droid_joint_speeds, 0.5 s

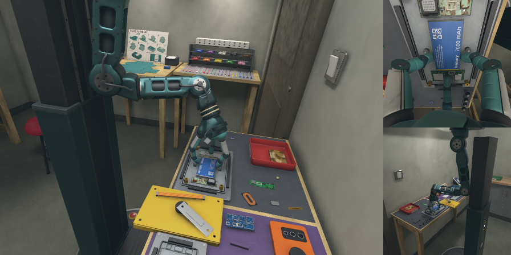R joints -17 -18 111 -31 -67 -125, 327 25 875, 1 2 -100, -85 53 0, 65, tips 0 -41 153, 35 20 152, -35 20 152. Torso joints 829. Base. Camera 360 -562 1305, -15 87 -48, 98 20 6

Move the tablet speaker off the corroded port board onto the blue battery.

[0.00, 0.00, 0.20, 0.04, -0.17, -0.11, 0.56, 0.000, 0.000, 0.000, 0.000, 0.000, 0.000, 0.000, 0.000, 0.000, 0.000, 0.000, 0.000, 0.000]
